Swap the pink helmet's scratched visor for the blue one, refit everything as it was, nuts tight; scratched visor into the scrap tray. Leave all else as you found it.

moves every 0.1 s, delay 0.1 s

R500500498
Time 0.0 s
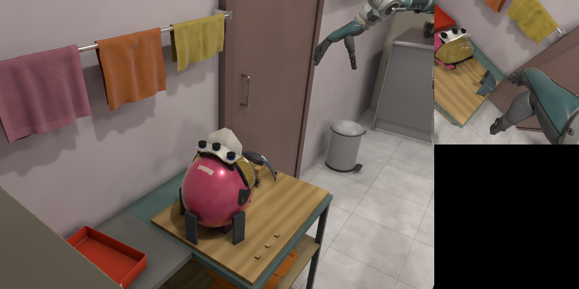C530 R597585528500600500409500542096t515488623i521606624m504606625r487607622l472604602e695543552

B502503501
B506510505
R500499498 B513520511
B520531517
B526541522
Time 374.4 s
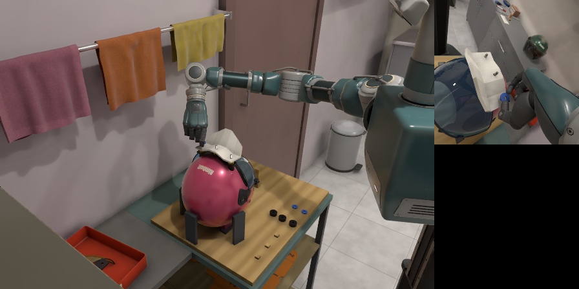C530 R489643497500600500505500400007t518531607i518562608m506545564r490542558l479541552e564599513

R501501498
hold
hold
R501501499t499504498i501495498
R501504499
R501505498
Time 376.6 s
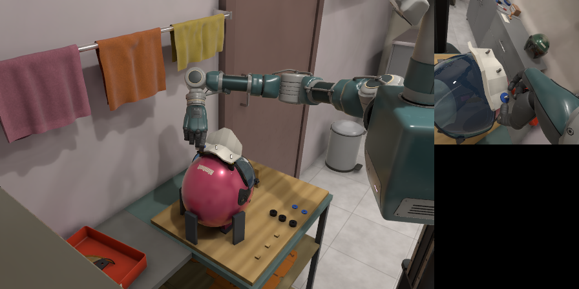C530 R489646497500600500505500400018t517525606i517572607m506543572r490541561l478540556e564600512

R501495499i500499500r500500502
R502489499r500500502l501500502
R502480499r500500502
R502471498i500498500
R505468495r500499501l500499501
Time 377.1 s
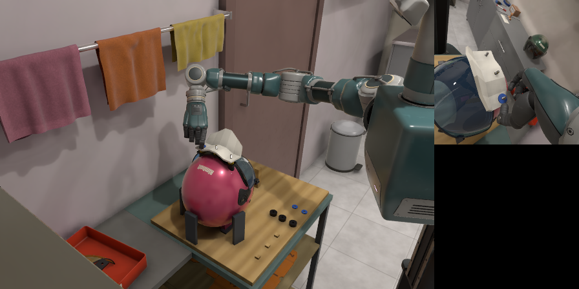C530 R489642497500600500505500400018t517525606i517571607m506544574r490541564l479540559e564599513

R512470491500501500500r500499501
R523479484500502499500e522491511
R536488475500504500500
R545495469500505500500
R548497467500505500500
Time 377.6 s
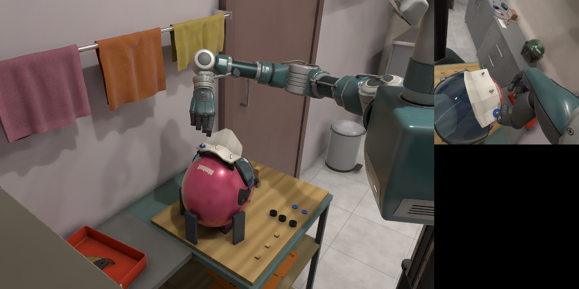C530 R497630491500600500502500400017t517525606i517569607m506544574r490540566l478539560e572594517

R548499468499506499500
R548501471499506499500
R550505479499506500500
R552510490499507500500
R553517500499507500500
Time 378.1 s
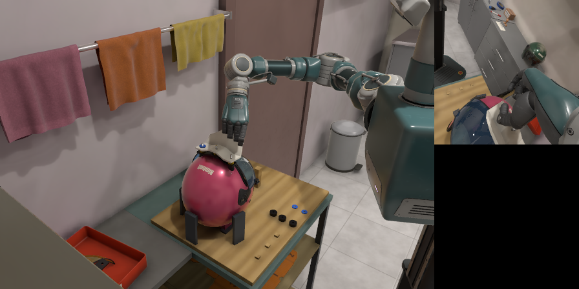C530 R521630477500600501492501400017t517525606i517569607m506544574r490540566l478539560e597587523

R551523507500507500500
R547528510500506500500
R542533511500506500500e535471488
R537538512499505500500
R532542513500504500500
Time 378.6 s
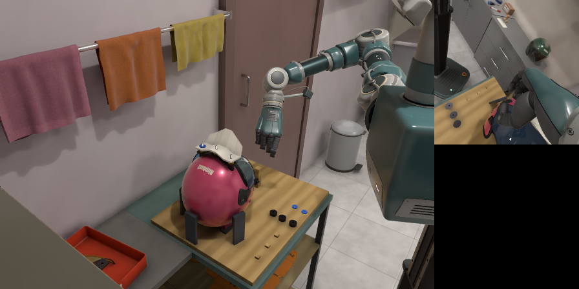C530 R546642480500600500481500402017t517525606i517569607m506544574r490540566l478539560e622568519

R529545514500503499500
R526546513500503500500
R525547514
R524547514501502500500
R525547513501502499500
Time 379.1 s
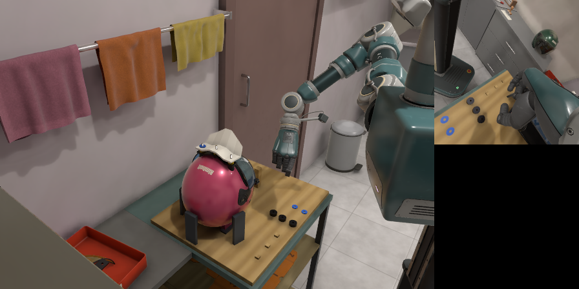C530 R561665487500600500475499403017t517525606i517569607m506544574r490540566l478539560e626565518

R524547513500503500500
R524547513500503500500
R524547513501503500500
R524546513501502500500
R523544513501502500500
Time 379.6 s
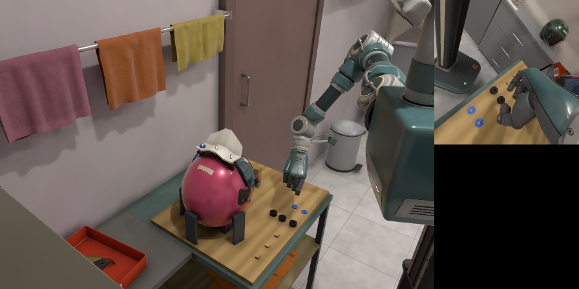C530 R574690495500600500470500405017t517525606i517569607m506544574r490540566l478539560e621573520

R519536510
R514525507500501500500
R508514503
hold
hold
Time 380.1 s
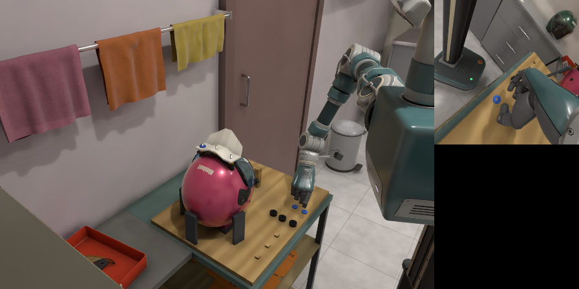C530 R583706500500600500468500405017t517525606i517569607m506544574r490540566l478539560e614582522

hold
hold
hold
R499499500
hold
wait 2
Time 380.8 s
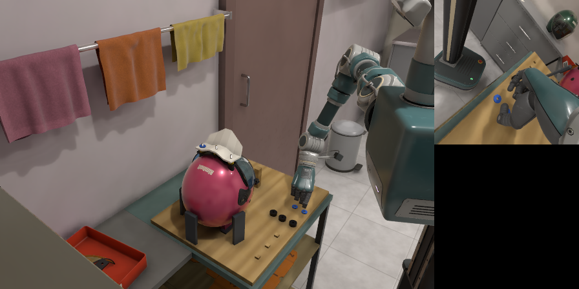C530 R583706500500600500468500405017t517525606i517569607m506544574r490540566l478539560e614582522

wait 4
R500500498
hold
Re497500501
R500501499
R500505498
R499509497
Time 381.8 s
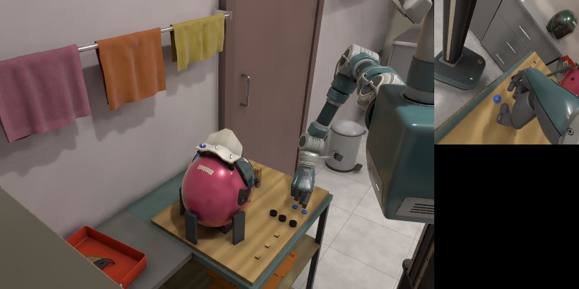C530 R583707500500600500468500405017t517525606i517569607m506544574r490540566l478539560e613582522

R499511497
R500512497e498513500
R500513497e496512499
R501512497e498513498
R501511498e501512498
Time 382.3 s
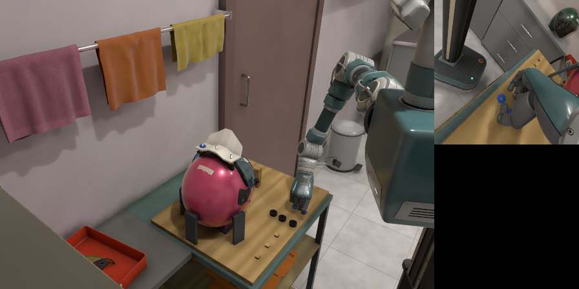C530 R582713499500600500468500405017t517525606i517569607m506544574r490540566l478539560e611587522

R501513498e504516497
R501509499e503511498
hold
hold
hold
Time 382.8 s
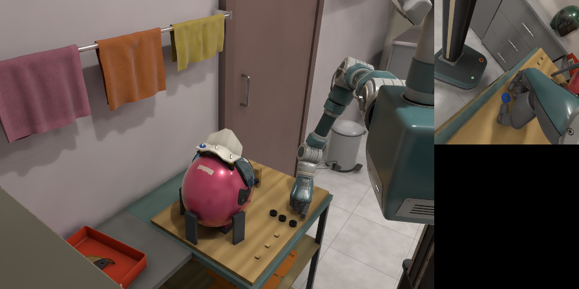C530 R582717499500600500468500405017t517525606i517569607m506544574r490540566l478539560e612592522

Rt500501500i500499501
Rt500504500i500496501
hold
Rt501504500i501495500
Ri501495500
Ri500495500
Rt500501500i500495500
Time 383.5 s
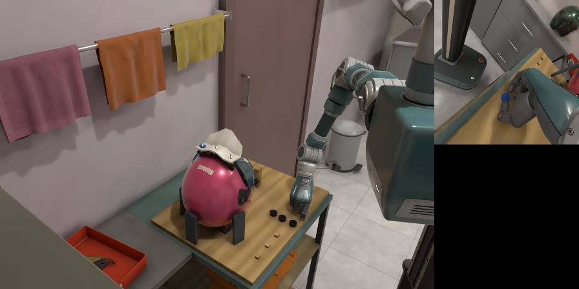C530 R582717499500600500468500405010t518530606i518565607m506544574r490540566l478539560e612592522

Rt500502500
Rt500503500i501495500
Rt500499500i500499500
Rt500501499i500497499m500500499r500500499l501501499
Rt500503498i500496498m500500497r500500497l501500497
Rl501500497
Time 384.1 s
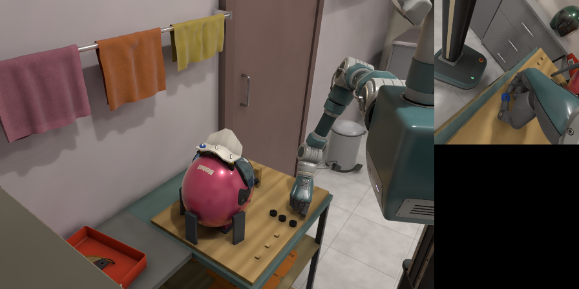C530 R582717499500600500468500405008t518530606i518562608m506544574r490540566l479539559e612592522

Ri501496499m500500497r500500497
Rm500500497r500500497l501500497
Rm500500497
Rm500500497r500500497l500500498
hold
